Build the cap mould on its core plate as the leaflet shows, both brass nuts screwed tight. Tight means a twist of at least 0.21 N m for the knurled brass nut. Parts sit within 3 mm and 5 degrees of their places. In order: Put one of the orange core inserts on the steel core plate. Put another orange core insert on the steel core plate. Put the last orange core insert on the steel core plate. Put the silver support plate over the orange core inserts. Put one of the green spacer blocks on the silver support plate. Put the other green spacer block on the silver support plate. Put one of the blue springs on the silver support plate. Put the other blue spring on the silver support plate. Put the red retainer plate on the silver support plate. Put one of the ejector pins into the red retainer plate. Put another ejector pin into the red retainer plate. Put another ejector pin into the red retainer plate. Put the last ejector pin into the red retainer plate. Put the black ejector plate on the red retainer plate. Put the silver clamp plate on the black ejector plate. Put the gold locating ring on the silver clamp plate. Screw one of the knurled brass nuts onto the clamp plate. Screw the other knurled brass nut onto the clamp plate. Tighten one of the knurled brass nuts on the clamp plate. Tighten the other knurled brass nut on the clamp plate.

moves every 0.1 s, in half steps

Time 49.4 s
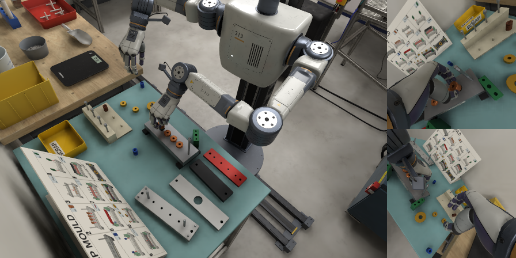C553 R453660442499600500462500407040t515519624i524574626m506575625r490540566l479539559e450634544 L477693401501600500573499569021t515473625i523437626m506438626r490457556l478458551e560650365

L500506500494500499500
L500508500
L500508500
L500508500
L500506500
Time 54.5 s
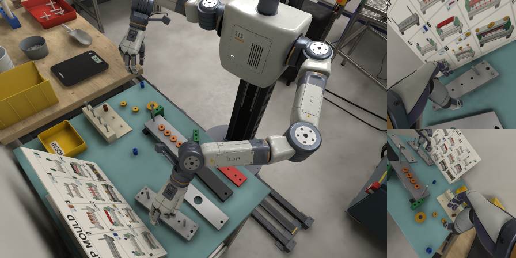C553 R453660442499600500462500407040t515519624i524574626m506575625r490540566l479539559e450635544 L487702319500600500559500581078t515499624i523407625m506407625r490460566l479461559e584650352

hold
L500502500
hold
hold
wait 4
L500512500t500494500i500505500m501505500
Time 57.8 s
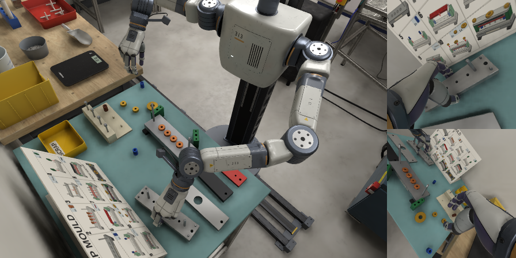C553 R453661442499600500462500407040t515519624i524574626m506575625r490540566l479539559e450635544 L487708319500600500559500581050t515485624i524420625m506420625r490459557l478459551e584654353

L499432506r500499499l500499499
L500412518e502456491
L499404533500502500500e502452491
L499400553500504500500e507454493
L498410572500506500500e507460494
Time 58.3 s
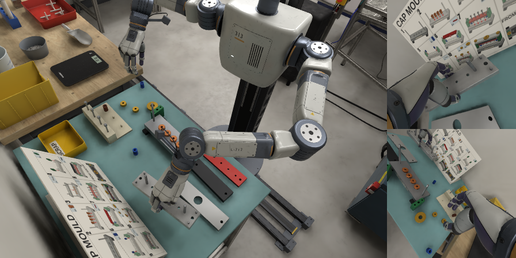C553 R453660442499600500462500407040t515519624i524574626m506575625r490540566l479539559e450634544 L487688325500600500559500580050t515485624i524420625m507420625r490458556l478458551e585645351

L499420586500508500500e499462496
L497434597500508500500e492468500
L497446605500508498500e486474503
L498456609500508500500e481482506
L499466613502508500500e481484506
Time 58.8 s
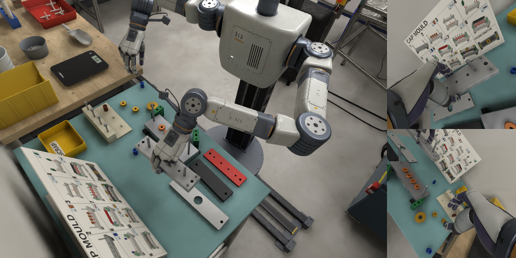C553 R453660442499600500462500407040t515519624i524574626m506575625r490540566l479539559e450635544 L487673350500600499565501576050t515485624i524420625m507420625r490458556l478458551e584638351

L499472613502508500500e471486510
L497480615502510498500e466488513
L497482615500510500500t503471493r500499500e459490517
L499488602500508500500e462492516
L498492590500506500500e461490518
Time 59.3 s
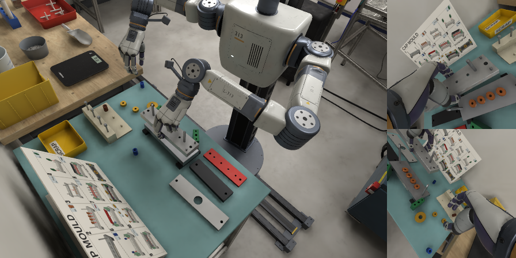C553 R453661442500600500462500407040t515519624i524574626m506575625r490540566l479539559e450634544 L487669378500600499570501571050t516485624i524420625m507420625r490457556l478458551e576635354

L497494576500506500500
L499496564
L500502541502504500500
L500508520
L501508506
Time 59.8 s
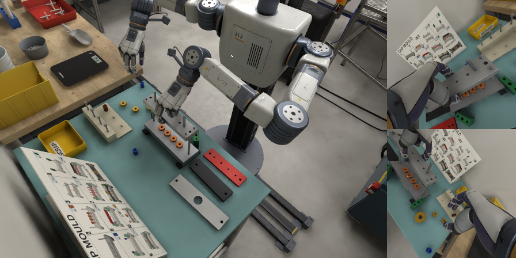C553 R453660442499600500462500407040t515519624i524574626m506575625r490540566l479539559e450635544 L487670391500600500573500568050t516485624i524420625m507420625r490457556l478458551e570635357

hold
hold
hold
hold
hold
hold
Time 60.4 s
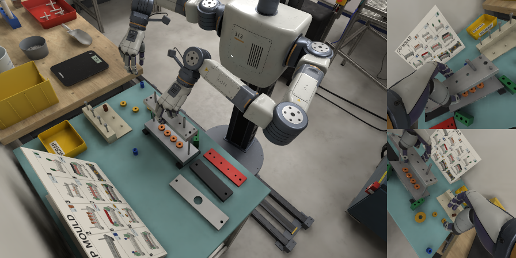C553 R453660442499600500462500407040t515519624i524574626m506575625r490540566l479539559e450635544 L487671391500600500573500568050t516485624i524420625m507420625r490457556l478458551e570636357

hold
hold
hold
L502494500
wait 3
L500500502
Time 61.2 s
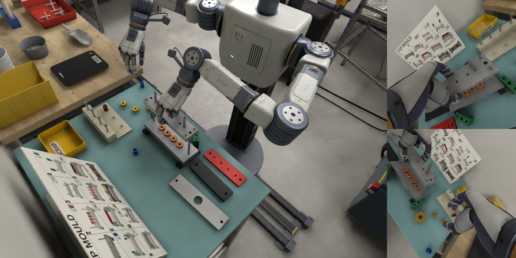C553 R453660442499600500462500407040t515519624i524574626m506575625r490540566l479539559e450635544 L487670391500600500573500568050t516485624i524420625m507420625r490457556l478458551e570636357

L502504502500502498500
L502508502
L502506502
L500504502
L500502500
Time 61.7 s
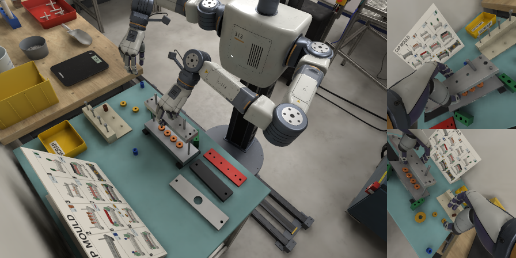C553 R453660442499600500462500407040t515519624i524574626m506575625r490540566l479539559e450635544 L487673391501600500574500568050t516485624i524420625m507420625r490457556l478458551e570637357

L500504500
L502504500
L502502502
hold
hold
hold
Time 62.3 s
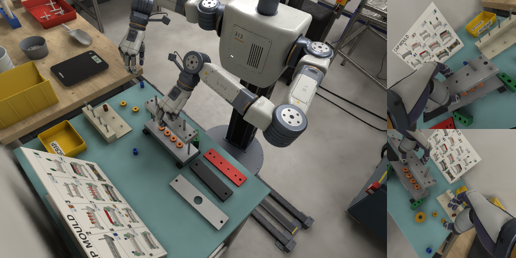C553 R453660442499600500462500407040t515519624i524574626m506575625r490540566l479539559e450635544 L487674391501600500574500568050t516485624i524420625m507420625r490457556l478458551e570638357

L500502500
L500508500
L500512500
L500512502
L502510502
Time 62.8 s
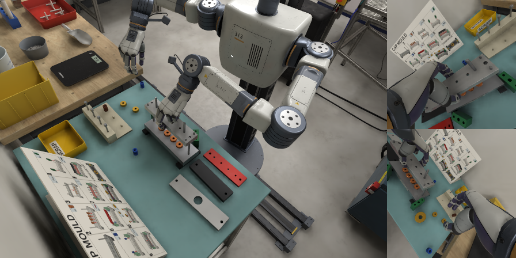C553 R453660442499600500462500407040t515519624i524574626m506575625r490540566l479539559e450635544 L487677391501600500573500568050t516485624i524420625m507420625r490457556l478458551e570639357

L502506502
hold
L500506500
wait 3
L502502502
L502500502
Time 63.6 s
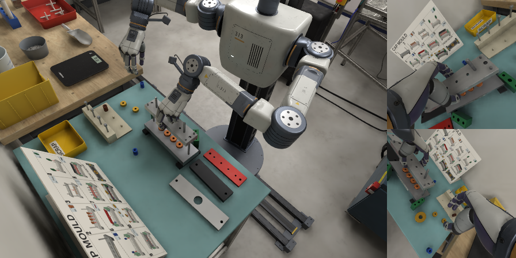C553 R453660442499600500462500407040t515519624i524574626m506575625r490540566l479539559e450635544 L487678391500600500574500568050t516485624i524420625m507420625r490457556l478458551e570640357

L502500502500502500500
hold
L502496502
Lt500471493i498517497
hold
L502498502
hold
L502500500
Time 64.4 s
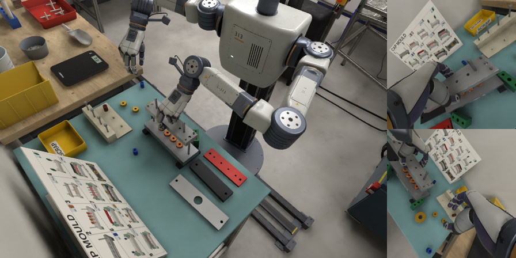C553 R453660442499600500462500407040t515519624i524574626m506575625r490540566l479539559e450635544 L487678392500600500574500567050t516485624i524420625m506420625r490457556l478458551e571640357

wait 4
L502496498
hold
L502498498
hold
hold
L502498498
L502500498
hold
hold
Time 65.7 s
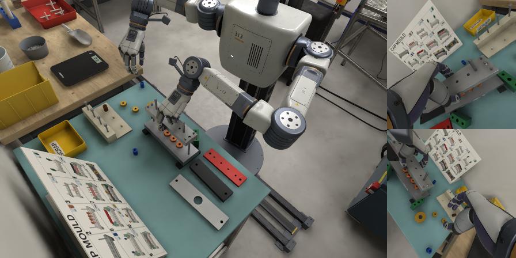C553 R453660442499600500462500407040t515519624i524574626m506575625r490540566l479539559e450635544 L487679391500600500574500567050t516485624i524420625m506420625r490457556l478458551e571641357

L502496500
L502494500
L502492500
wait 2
L504488499503500504500
L504482497505500505500
L504482497507500507500
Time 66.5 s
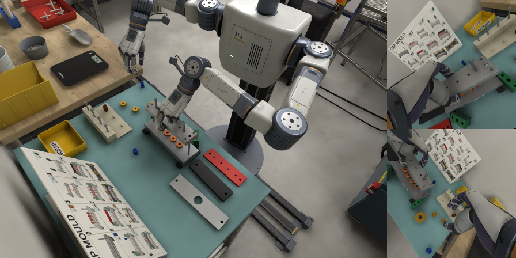C553 R453660442500600500462500407040t515519624i524574626m506575625r490540566l479539559e450635544 L487678391499600502574500567050t516485624i524420625m507420625r490457556l478458551e572641356

L504482497506500507500e513494493
Le511492494
hold
hold
hold
Lt499471493
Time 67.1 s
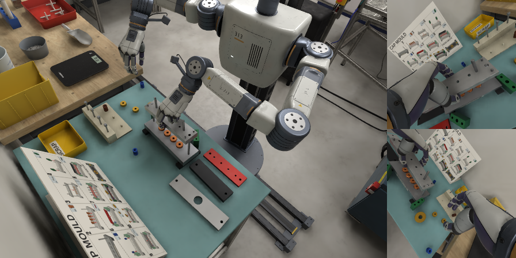C553 R453660442499600500462500407040t515519624i524574626m506575625r490540566l479539559e450635544 L487677391496600504574500567050t516485624i524420625m507420625r490457556l478458551e573640355

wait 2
L504496497502500502500
L504498497503500504500
L504500497503500505500
L504500497503500505500
L504500497503500505500
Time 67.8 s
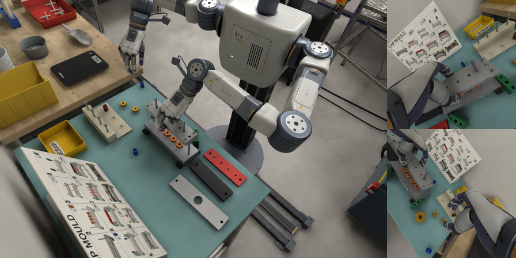C553 R453660442500600500462500407040t515519624i524574626m506575625r490540566l479539559e450635544 L487678391494600506574500567050t516485624i524420625m507420625r490457556l478458551e575642355

L502498498503500504500
hold
L502494500
hold
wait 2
L502510500
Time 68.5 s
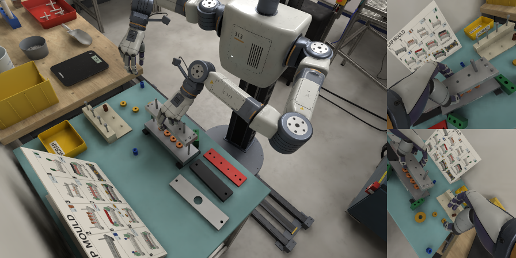C553 R453660442499600500462500407040t515519624i524574626m506575625r490540566l479539559e450635544 L487678391492599507574501567050t516485624i523420625m506420625r490457556l478458551e575643354

L502526500500500502500
L502542500
L502546500
L504550499
L504546499
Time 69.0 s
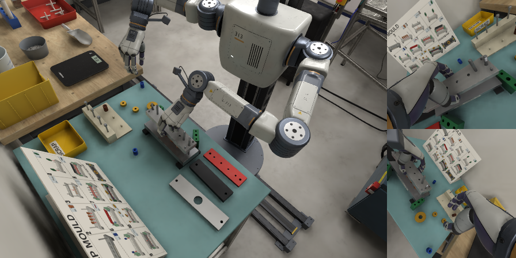C553 R453660442499600500462500407040t515519624i524574626m506575625r490540566l479539559e450635544 L487689391491599508574501567050t515485624i523420625m507420625r490457556l478458551e577649355

L502538500e506516501
L504532499e504512501
L504526499e504512501
L504520499e502512502
L502516500e500508502
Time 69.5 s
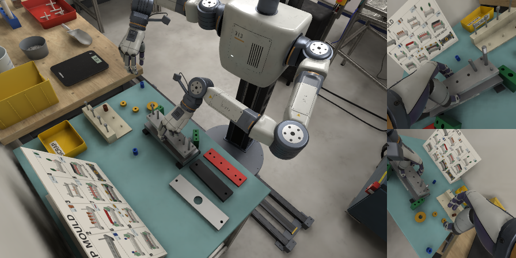C553 R453661442499600500462500407040t515519624i524574626m506575625r490540566l479539559e450634544 L487695391491599508574501567050t515485624i524420625m507420625r490457556l478458551e577653355

L502514500e502504500
L502512500
L504512499
L504510499
L502510500
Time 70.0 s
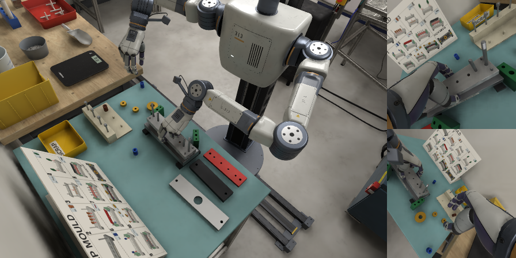C553 R453660442499600500462500407040t515519624i524574626m506575625r490540566l479539559e450634544 L487698391492599508574501567050t515485624i523420625m507420625r490457556l478458551e578654355

L502506500
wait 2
L502500500t499478496i499512499m500511497
Lt500492499i500504500m500504499
Lt500501500i500499500m500499500
Lt500503500i500497500m500497500
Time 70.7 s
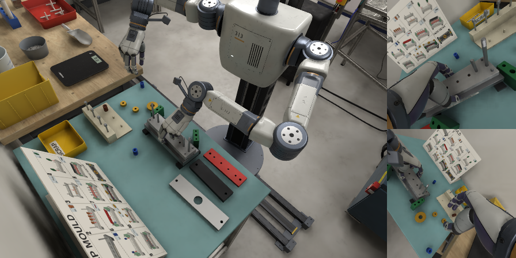C553 R453660442499600500462500407040t515519624i524574626m506575625r490540566l479539559e450634544 L487699391492599508574501567053t516487624i524419626m507419625r490457556l478458551e578655355

Lt500505500i500495500m500495500
Lt499510500i500491500m500490500r500501502l500502504
Lt500507500i500494500m500494500r500502506l500501503
Lt500503500i500498500m500498500r500501504l501502506
L500496500l501501503
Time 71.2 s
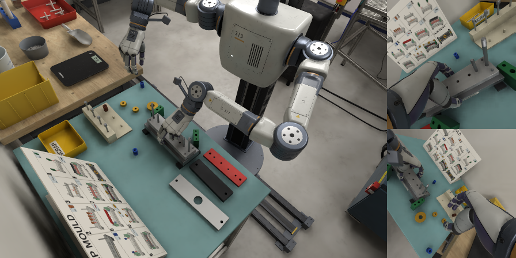C553 R453660442499600500462500407040t515519624i524574626m506575625r490540566l479539559e450634544 L487699391492599508574501567069t515495624i524411626m507411625r490459561l478460555e578654355

L500484500r500502503l500500502
L500466502500498500500r500502504l500500502
L504448501500494500500
L511436502500490500500r500500502
L521434502500480498500r500499501l501500502e487458499
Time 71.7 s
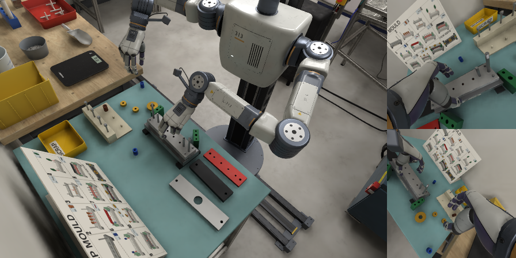C553 R453660442499600500462500407040t515519624i524574626m506575625r490540566l479539559e450634544 L489688391491599507570501571068t515495624i524412626m507412625r490460565l478461558e577650355

L531440502497468496500r500499501
L535456503497462495500
L538472504497460495500e479468506
L537486503497460495500e482450504
L539494500496460493500e482438504
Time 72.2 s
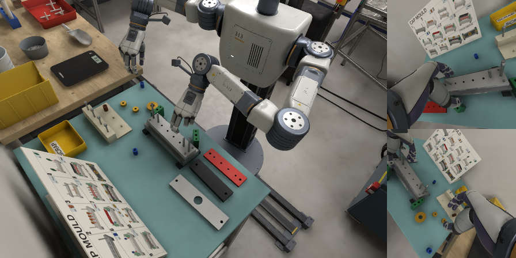C553 R453661442499600500462500407040t515519624i524574626m506575625r490540566l479539559e450635544 L498679392493600502543501590068t515495624i524412626m507412625r490460566l479461559e573640356

L539500500498460492500e485436507
L537500503499460494500e486436509
L537506503499460494500e486444511
L537510501499462494500e486450513
L535526499501462494500e485458515
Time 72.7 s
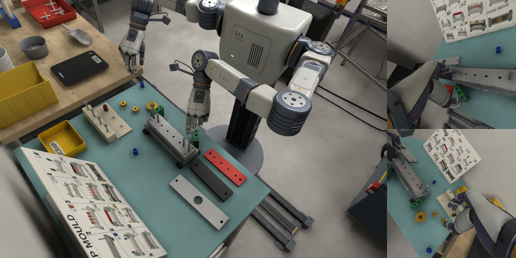C553 R453660442499600500462500407040t515519624i524574626m506575625r490540566l479539559e450634544 L507680392497600500513501599068t515495624i524412626m507412625r490460566l479461559e569626358

L531542500501466494500e486466513
L520548500501478496500e486476513
L511546502500488498500e484482513
L504538499e488488511
L502532500e489494508
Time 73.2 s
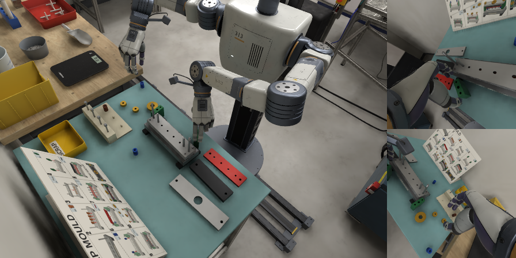C553 R453660442499600500462500407040t515519624i524574626m506575625r490540566l479539559e450635544 L512692392500600499495501600068t515495624i524412626m507412625r490460566l479461559e566619361

L502516500
hold
hold
L500500500
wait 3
L498510500
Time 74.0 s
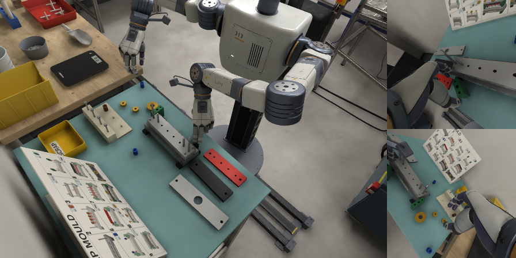C553 R453660442499600500462500407040t515519624i524574626m506575625r490540566l479539559e450634544 L512693392500600499495501600068t515495624i524412626m507412625r490460566l479461559e565619362

L498520500
L498522500502500500500
L498520500
L500516500
L500512500
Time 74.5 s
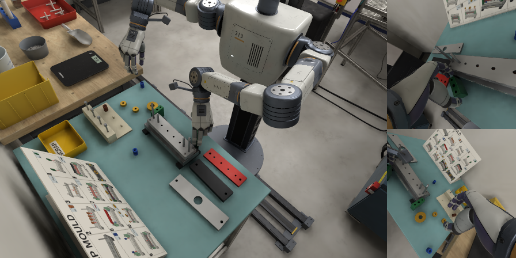C553 R453660442499600500462500407040t515519624i524574626m506575625r490540566l479539559e450634544 L512698392500600500495500600068t515495624i524412626m507412625r490460566l479461559e564622362

L498506500
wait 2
L500500500
hold
Lt500495500i500504500m500505500
hold
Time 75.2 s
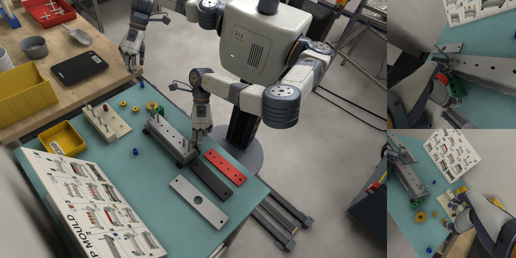C553 R453660442499600500462500407040t515519624i524574626m506575625r490540566l479539559e450634544 L511699392500600500495500600066t515494624i524413626m507413625r490460566l479461559e564623362

Li500504500m500505500
Lt500496500i500504500m500505500
Lt500496500i500504500m500505500
Lt500496500i500505500m500505500
Lt499501500i500505500m500499500
Lt499500500i500500499m500501500
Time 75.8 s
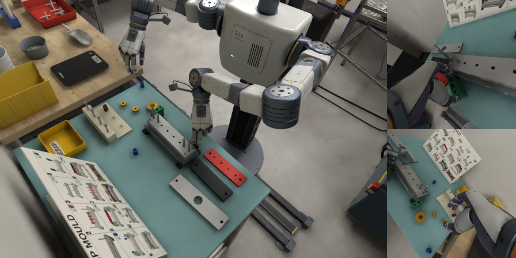C553 R453660442499600500462500407040t515519624i524574626m506575625r490540566l479539559e450634544 L511699392500600500495500600054t516488624i524419626m507420625r490460566l479461559e564623362

Lt500493499i500502499m499503499
Lt501485498i499505499m499507498r500500497l500500497
Lt502481498i499508500m500509498
Lt501483498r500500497
Lt501482498i500509499m500510498r500500497l501499498
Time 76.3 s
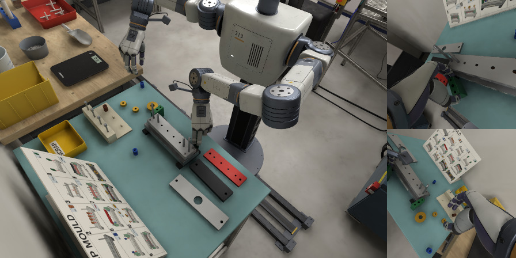C553 R453660442499600500462500407040t515519624i524574626m506575625r490540566l479539559e450634544 L511699392500600500495500600051t515486624i523420625m507420625r490460562l479460556e564623362

Ll501499498
Lr500500497l501499498
Lr500500497l500500498
hold
Lr500499497l500500498
L500492500
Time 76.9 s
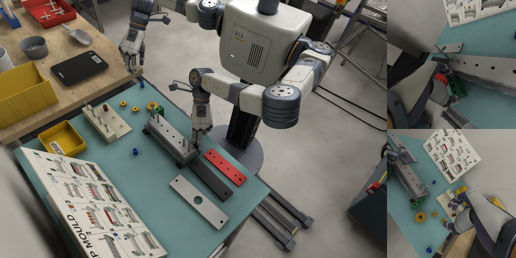C553 R453660442499600500462500407040t515519624i524574626m506575625r490540566l479539559e450634544 L511699392500600500495500600051t515487624i524421625m506421625r490459558l479459553e564623362

L500480500
L500464500r499499499l500499499
L500450500
L500432498e513456503
L500412498500502498500i499508499r500499499e518438507
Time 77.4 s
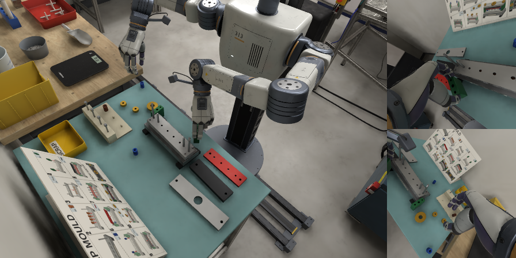C553 R453660442499600500462500407040t515519624i524574626m506575625r490540566l479539559e450634544 L511687391500600500495500600051t515487624i524421625m506421625r490458557l478458552e566617362

L498398492500510498500e529412512
L495394485500520500500e544414507
L493406477500530500500e555436497
L492430471500536500500e555466489
L489452468500540500500
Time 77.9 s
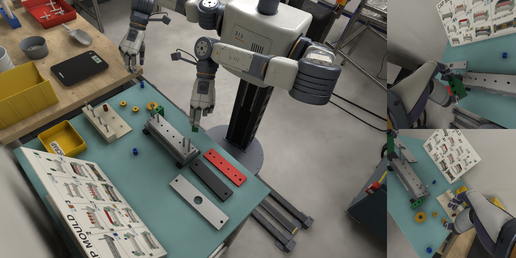C553 R453660442499600500462500407040t515519624i524574626m506575625r490540566l479539559e450634544 L510665386500600500518500598051t515487624i524421625m506421625r490458556l478458551e577600362

L489466468500540500500
L490474469500540500500
L490482469500540502500
L490486469500540502500e544524475
L490492469500540500500
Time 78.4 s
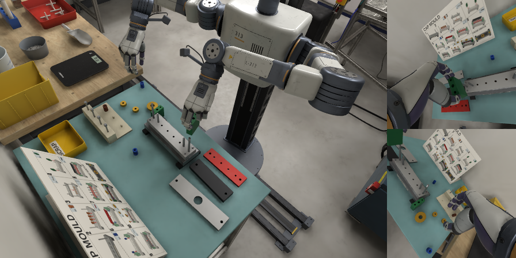C553 R453660442499600500462499407040t515519624i524574626m506575625r490540566l479539559e450634544 L507659379500600500551500586051t515487624i524421625m506421625r490458556l478458551e589602356

L489496468500540500500
L489498468500538500500
L493502475500532502500
L495510485500522502500
L499512494
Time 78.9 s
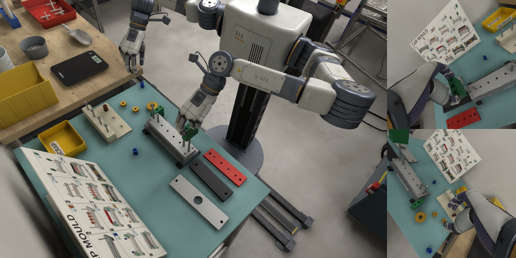C553 R453660442499600500462500407040t515519624i524574626m506575625r490540566l479539559e450634544 L505661372500600500572500569051t515487624i524421625m506421625r490458556l478458551e597608352

L500506498500504500500
hold
hold
hold
L500500500
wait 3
L500502500
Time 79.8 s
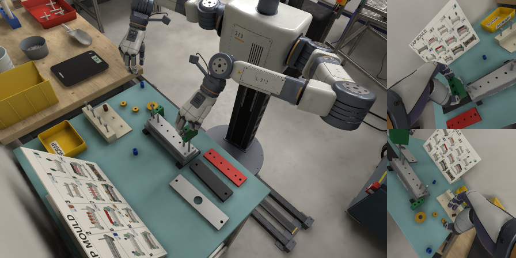C553 R453660442499600500462500407040t515519624i524574626m506575625r490540566l479539559e450634544 L505661372500600500573500568051t515487624i524421625m506421625r490458556l478458551e598609351

L500504500
L498506498502502502500
L498506498
L500506498
L502506500
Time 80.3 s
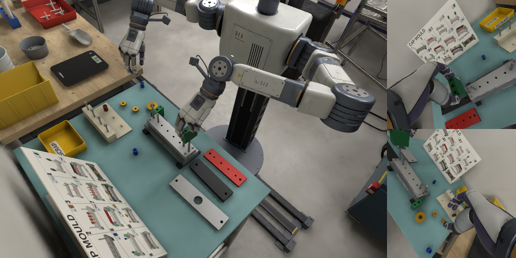C553 R453660442499600500462500407040t515519624i524574626m506575625r490540566l479539559e450634544 L504663372500600501573500568051t515487624i524421625m506421625r490458556l478458551e598610351

L500506500
L500506500
L500504500
hold
hold
L500506502
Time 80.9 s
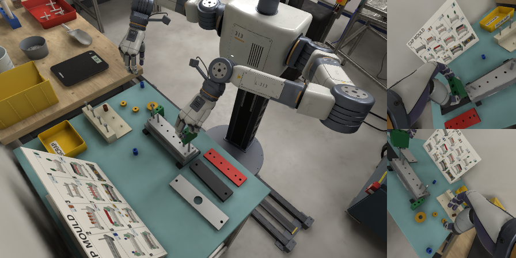C553 R453660442499600500462500407040t515519624i524574626m506575625r490540566l479539559e450634544 L504664372500600501573500568051t515487624i524421625m506421625r490458556l478458551e598611351

L500512502
L500516500
L500516500
L500514500e498500500
L500510500
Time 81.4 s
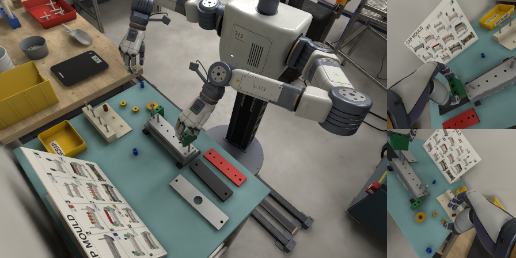C553 R453660442499600500462500407040t515519624i524574626m506575625r490540566l479539559e450634544 L504668372500600501573499568051t515487624i524421625m506421625r490458556l478458551e597613350

L500504500
hold
hold
hold
L500514500
L500530500
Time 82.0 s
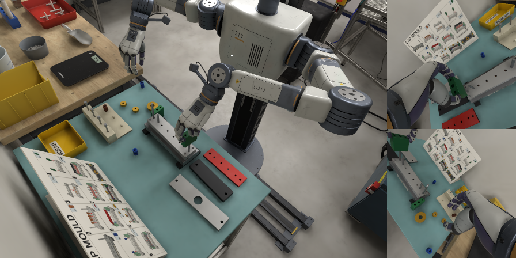C553 R453660442499600500462500407040t515519624i524574626m506575625r490540566l479539559e450634544 L504669372499600501573500568051t515487624i524421625m506421625r490458556l478458551e597613350

L500542500
L500542500
L500536500
L500530500
L500522500
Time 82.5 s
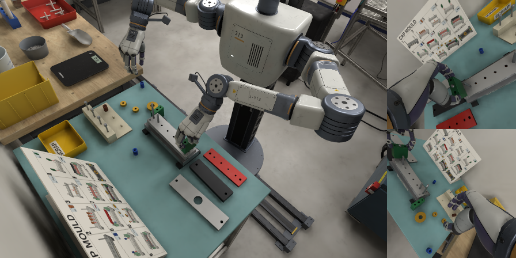C553 R453660442499600500462500407040t515519624i524574626m506575625r490540566l479539559e450634544 L504679372500600501573500568051t515487624i524421625m506421625r490458556l478458551e596619349

L500518500
L500512500
L500510500
L500506502e500498500
L500508502e500498500
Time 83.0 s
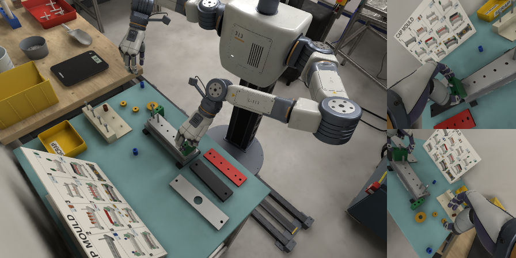C553 R453660442499600500462500407040t515519624i524574626m506575625r490540566l479539559e450634544 L504683372500600501573500568051t515487624i524421625m506421625r490458556l478458551e596620349

L500506500e500500500
L500506500e498502500
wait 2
L500502500t500486498i499506500m500507499
Lt500495500i500502500m500502500
Lt500501500i500499500m500499500
Lt500503500i500497500m500497500
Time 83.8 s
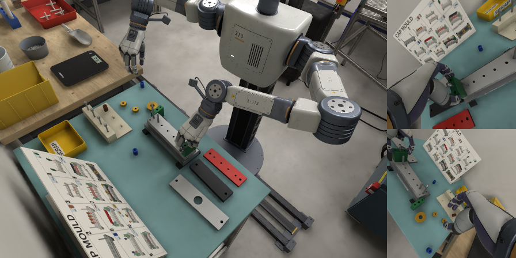C553 R453660442499600500462500407040t515519624i524574626m506575625r490540566l479539559e450634544 L504684372499600501573500568053t515488624i524420625m506420625r490458556l478458551e595621349

Lt500505500i500495500m500495500
Lt500508500i500492500m500491500r500500503l500501502
Lt500506500i500494500m500494500r500501504l501502505
Lt500503500r500500505
L500496500r500500504l500501502
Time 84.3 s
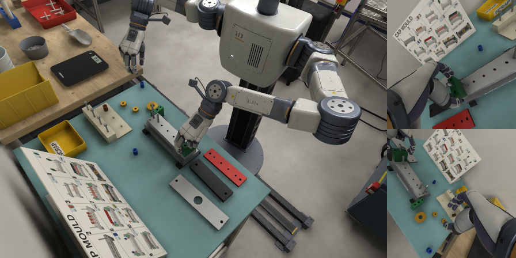C553 R453660442499600500462500407040t515519624i524574626m506575625r490540566l479539559e450634544 L504684372500600501573500568069t515496624i524412625m506412625r490458560l479460555e595621349

L500484500t500499500r500500504l500500502
L500468500r500500502
L500454500r500500502
L500448500r500500502l500500502
L500464500
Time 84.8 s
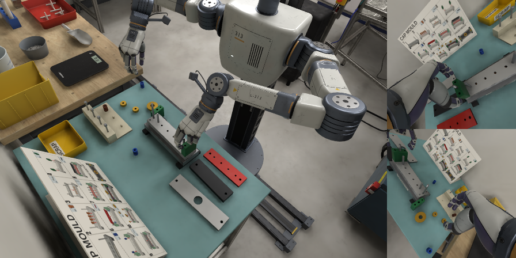C553 R453660442499600500462500407040t515519624i524574626m506575625r490540566l479539559e450634544 L504676372499600501574500568068t515495624i523412625m506412625r490458564l478460558e597617350

Lr500501501
Lr500501501l501500501
L500500500
Lr500501501
B500502496
B501508484
